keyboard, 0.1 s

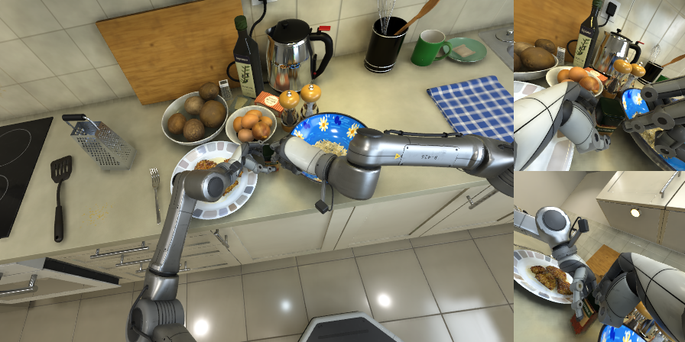R -27 600 387, -48 78 41, -62 -63 47, 0, tips 23 48 87, 19 52 135, 7 47 80, -11 43 72. L -46 662 428, 80 59 12, 18 -4 -98, 48, tips 14 -21 134, 25 -84 135, 6 -86 135, -11 -85 131. Camera 708, -11 86 51, 99 13 0

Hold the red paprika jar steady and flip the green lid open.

R> a3 f4 L> x6 thumb 1 -4 0 index 0 2 0 middle 0 3 0 ring 0 3 0
